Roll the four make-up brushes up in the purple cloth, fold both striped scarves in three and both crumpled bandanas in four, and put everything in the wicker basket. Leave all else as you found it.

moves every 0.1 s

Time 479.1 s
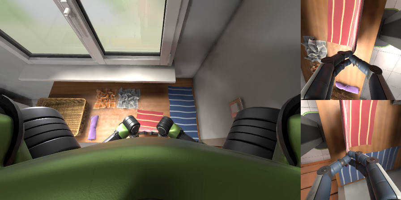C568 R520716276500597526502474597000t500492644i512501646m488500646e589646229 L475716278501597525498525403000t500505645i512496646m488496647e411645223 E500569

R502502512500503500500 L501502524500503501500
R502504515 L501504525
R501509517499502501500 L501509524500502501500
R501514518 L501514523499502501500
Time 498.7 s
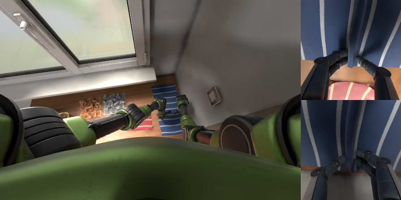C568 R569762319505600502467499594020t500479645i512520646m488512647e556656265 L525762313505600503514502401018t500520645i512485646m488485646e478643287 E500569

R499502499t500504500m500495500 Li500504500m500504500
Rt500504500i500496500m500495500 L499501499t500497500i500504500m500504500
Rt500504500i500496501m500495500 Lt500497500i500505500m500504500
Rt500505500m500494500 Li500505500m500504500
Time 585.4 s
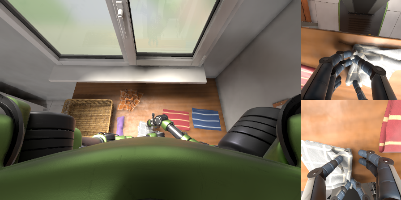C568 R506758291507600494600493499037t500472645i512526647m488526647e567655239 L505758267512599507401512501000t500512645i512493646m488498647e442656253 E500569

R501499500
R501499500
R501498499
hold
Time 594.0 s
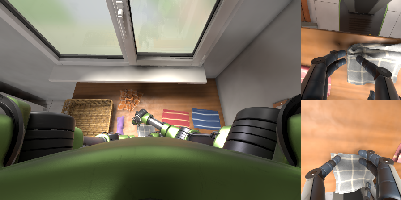C569 R481757298522597500595478522043t500467647i512526647m488526647e546656259 L509758267510599507401510501029t500524645i512478647m488479646e448656254 E500569

R505488506500500505500t500506499 L511500499m500495500
R506489507500500505500 L510500499
R507490508501500505500 L510500499
R509491509501501505500 L510500499
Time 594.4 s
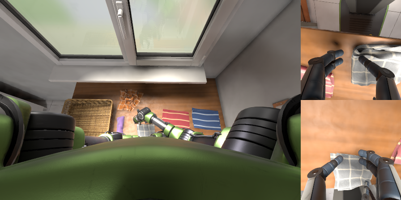C569 R483753300516599500596484522037t500472646i512526647m488526647e551656257 L512758267509599507400509501036t500527645i512474647m488474647e452656254 E500569

R510492509500502505500 L509500499
R510492510500502505500 L508499499
R511493510500501505500 L505497499501500499500
R511494510500501505500 L502493499501500497500
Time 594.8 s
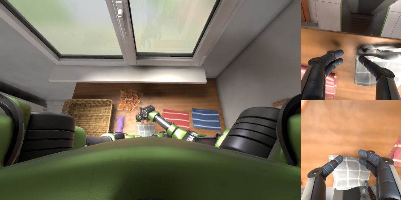C569 R486751303511599499597489520037t500473646i512526647m488526647e554656254 L515758267509599507400509501036t500527645i512474647m488474646e454656254 E500569

R510494510501501504500 L500490499502499496500
R509495509500502503500 L500489499501499495500
R508496507500501503500 L499489498501498495500
R507496506500501503500 L497490498501498496500
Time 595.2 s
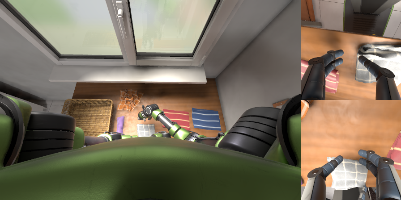C569 R489749307505600499598495519037t500473646i512526647m488526647e556656252 L515755267514599508401514500036t500527645i512474647m488474646e449656254 E500569

R506497505 L496490498500497496500
R506497505501501502500 L493490498500497496500
R505497504 L492490498500497496500
R504498503500501502500 L489491498500497496500
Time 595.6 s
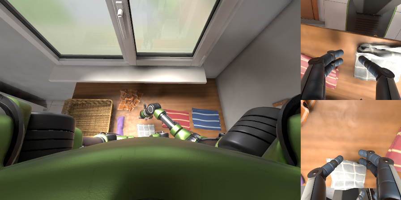C569 R491748309503600500598497518037t500473646i512526647m488526647e556656251 L513751266519598509402519496036t500527645i512474647m488474646e443656253 E500569

R503498502 L488491498500497495500
R503499502500501502500 L486491498500496495500
L487492498
L492495499500498498500
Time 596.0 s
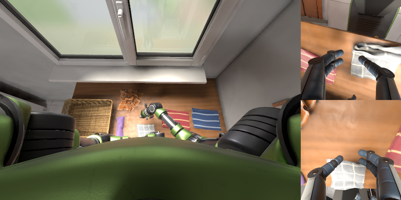C569 R492747310501600500599500517037t500473646i512526647m488526647e557656250 L509748266523597510403524492036t500527645i512474647m488474646e435656252 E500569

hold
hold
hold
R500499501501498500500t500498500i500502500m500502500 L494499500500498500500t500502500i500498500m500498500
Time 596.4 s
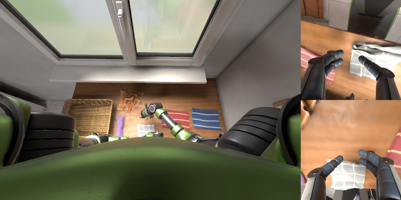C569 R492747310500600500599500516037t500473646i512526647m488526647e557656250 L508748266524597510403525492036t500527645i512474647m488474646e433656252 E500569

R499499502502495500500 L487497501500495500500
R498499504503492499500m500501500 L476494503501491500500
R497499504503490499500 L469492505501488499500
R496499506504487499500 L463491507500486499500
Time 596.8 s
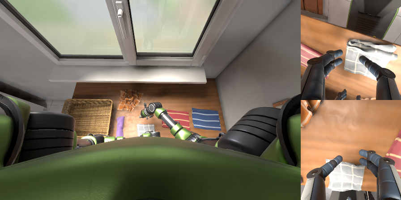C569 R492747311501600502597499524040t500471646i512528647m488528647e556656251 L502746267523596512405525484040t500529645i512472647m488472647e427655251 E500569

R496499506504486499500 L460491509500484499500
R496499507505485498500 L460490511500483500500
R497499507505485498500 L461491512500483500500
R497499508505485498500 L462491513500483500500
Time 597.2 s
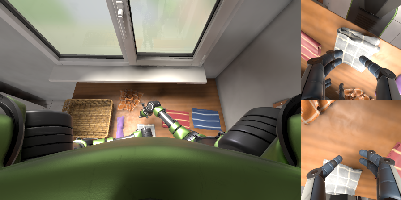C569 R491747314502600508591495540040t500471646i512528647m488528647e555656254 L488743271521596516410526465040t500529645i512472647m488472647e417652245 E500569

R497499508505486499500 L463491514501483500500
R496499508505486499500 L464491515501483500500
R496499508505486499500 L465491516501483500500
R496500508505485498500 L467491516500483500500
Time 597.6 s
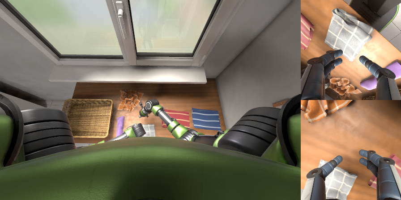C569 R490747317501599513584492553040t500471646i512528647m488528647e553656256 L477740275518596520417526450040t500529645i512472647m488472647e412648234 E500569

R497500508505485498500 L468492517501483500500
R497499508505485498500 L469492518501483500500
R497499508504485498500 L471492520501483499500
R496500509504485496500 L472493520502483499500
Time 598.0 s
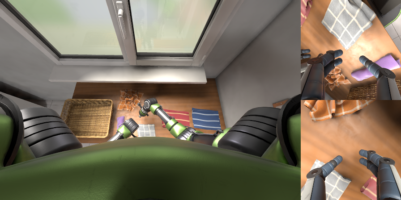C568 R488747320501598520573486566040t500471646i512528647m488528647e551656259 L466737282515596523429527435040t500529645i512472647m488472647e417646221 E500569

R495500509505484495500 L473493522502483498500
R496500509505484495500 L473493523503484498500
R496500509505483495500 L473493526503484498500
R496500510505483495500 L474493528503483498500
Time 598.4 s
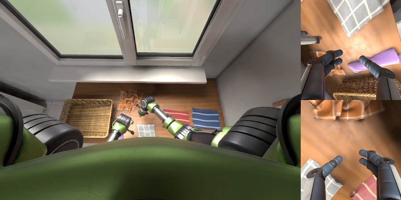C568 R487747324502597526557478579040t500471646i512528647m488528647e547656263 L455735291512595528446530422040t500529645i512472647m488472647e430646213 E500569

R496501509505484494500 L475493530503483498500
R495501510505484494500 L476494531503483498500
R495501509504484494500 L477494533503483498500
R495501510504483495500 L478494534503483498500
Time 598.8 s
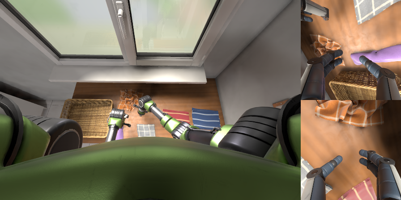C568 R485747327503595532538470587040t500471646i512528647m488528647e543655266 L447733302509594533464534413040t500529645i512472647m488472647e442649216 E500569

R496501510504483495500 L478494535503483498500
R496501510505484495500 L479494536503483498500
R496502510505484494500 L481495537502484498500
R496502509505484494500 L483495538502484498500
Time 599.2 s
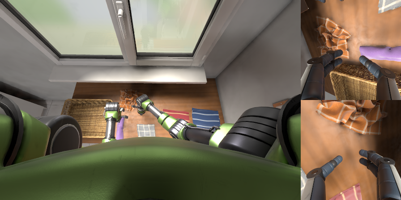C569 R483748331502593537519463591040t500471646i512528647m488528647e540654269 L440731314505592538483538409040t500529645i512472647m488472647e447652226 E500569

R495501509504485495500 L484495536502485498500
R497501507504488496500 L488496529502488498500
R497500505503491497500 L491497522502491499500
R499500502 L496498512
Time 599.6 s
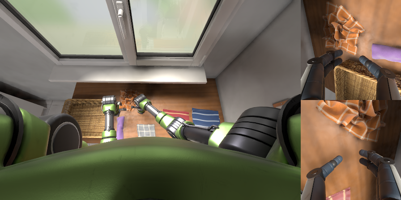C569 R482749334500591541503459591040t500471646i512528647m488528647e537653271 L435730325501592540497540408040t500529645i512472647m488472647e448655235 E500569

hold
L500499500500499500500
hold
hold
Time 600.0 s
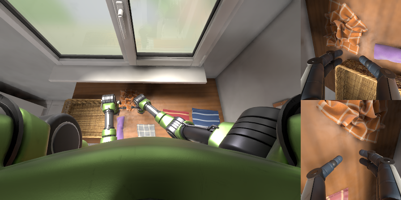C569 R482749334500591542500458591040t500471646i512528647m488528647e536652272 L434730327500591540500540409040t500529645i512472647m488472647e448655237 E500569

B500501500
B500508500
B500522500
B500536500
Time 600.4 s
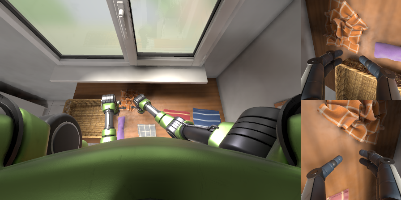C569 R480749334500591542501458591040t500471646i512528647m488528647e533652272 L432729327499592540499540408040t500529645i512472647m488472647e444655237 E500569

B500544500
B500546500
L498500500 B500542501
B500532501
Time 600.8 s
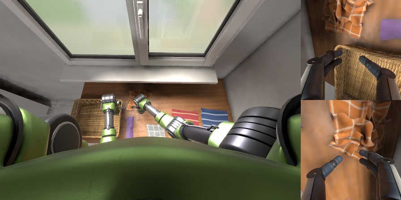C569 R482749334501591542500458591040t500471646i512528647m488528647e536652272 L435730327500592540500540408040t500529645i512472647m488472647e447655237 E500569

B500518500
hold
hold
hold
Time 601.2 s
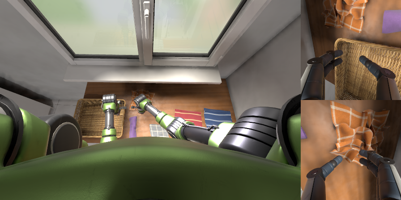C569 R483749334500591542501458591040t500471646i512528647m488528647e538653271 L435729327500592540499540408040t500529645i512472647m488472647e448655237 E500569

hold
hold
hold
hold
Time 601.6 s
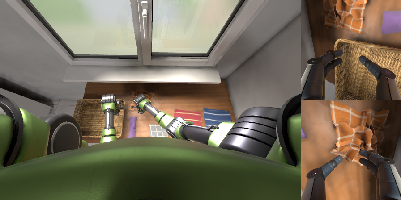C569 R482749334500591542500458591040t500471646i512528647m488528647e537652272 L434730327500592540500540408040t500529645i512472647m488472647e448655237 E500569

hold
hold
R503502499
R502506500
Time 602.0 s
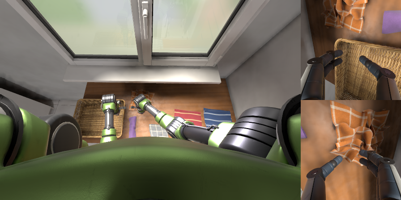C569 R482749334500591542501458591040t500471646i512528647m488528647e536652272 L434729327500592540500540408040t500529645i512472647m488472647e447655237 E500569

R501511500
R502516500
R502518500
R504518500
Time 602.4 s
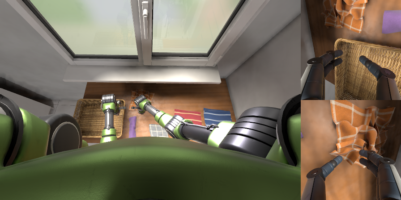C569 R482753334500591542501458591040t500471646i512528647m488528647e534651274 L434730327500592540500540408040t500529645i512472647m488472647e448655237 E500569

R504516500
R503511500
R502506499
R501503499
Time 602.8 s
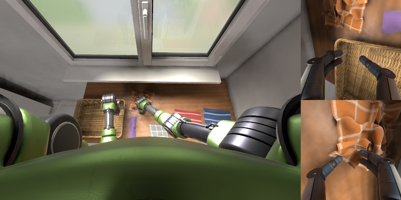C569 R483758335500591542501458591040t500471646i512528647m488528647e532650277 L434730327500592540500540408040t500529645i512472647m488472647e447655237 E500569

hold
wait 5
R501500500
hold
hold
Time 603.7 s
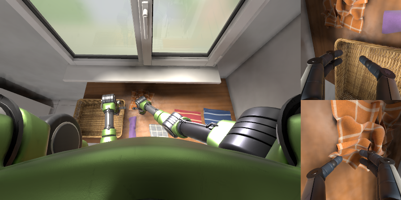C569 R483759335500591542501458591040t500471646i512528647m488528647e532650277 L434730327500592540500540408040t500529645i512472647m488472647e448655237 E500569

hold
hold
R500500499
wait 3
R503500498 L503499501
R506500497 L507500503
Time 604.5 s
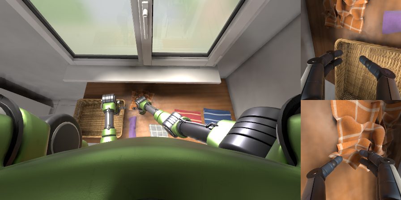C569 R484759335500591542501458591040t500471646i512528647m488528647e532650277 L435730327500592540500540408040t500529645i512472647m488472647e448655237 E500569

R511500496 L512500507
R514500496501500500500 L515501509499500500500
R517500495 L518502511
R518500494 L520503511499501500500
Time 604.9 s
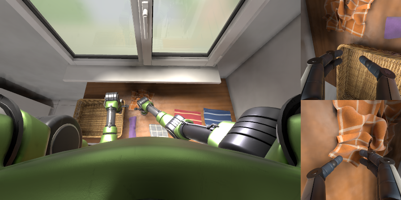C569 R488759334500591542501458591040t500471646i512528647m488528647e535652274 L440730331500592539500539408040t500529645i512472647m488472647e446655240 E500569

R519500494 L521505512499501500500
R519500494 L521507512498500500500
R519500494t500499500 L521509511498500500500
R518500494 L520511510498500500500
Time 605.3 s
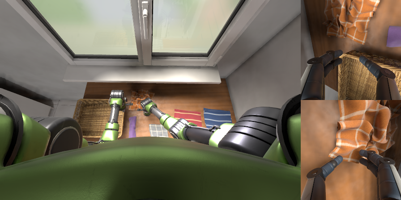C569 R494759332500591542501458591040t500472645i512528647m488528647e541654270 L446733335500593538499538407040t500529645i512472647m488472647e445656245 E500569

R517500494 L518513509498500500500
R516500495 L514515509
R514500495 L511516508
R512500496 L508518507499500499500
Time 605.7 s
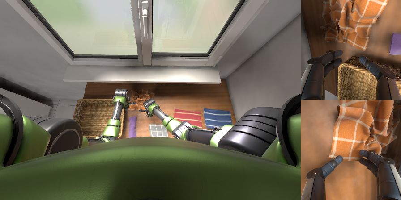C569 R499759330500591542501458591040t500472645i512528647m488528647e545655266 L451738338500593536499536407040t500529645i512472647m488472647e445656251 E500569

R510500496 L506519505
R510500497t500498500 L504521505499500500500
R509500497 L503522504
R507500497 L502522503499500500500
